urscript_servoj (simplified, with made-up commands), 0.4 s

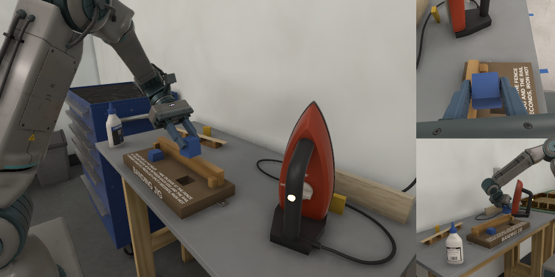R joints 10 24 49 110 -57 94 -37, 480 52 134, 8 -76 -64, -99 -11 0, 38. Torso joints 399. Base. Camera 159 -467 364, 56 76 -34, 80 -60 -2
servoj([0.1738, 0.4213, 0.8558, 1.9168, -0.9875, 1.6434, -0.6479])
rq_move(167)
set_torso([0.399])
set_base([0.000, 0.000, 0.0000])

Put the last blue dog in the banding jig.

servoj([0.1341, 0.5016, 0.8023, 1.9918, -0.9571, 1.6089, -0.4608])
rq_move(190)
set_base([0.000, 0.000, 0.0001])
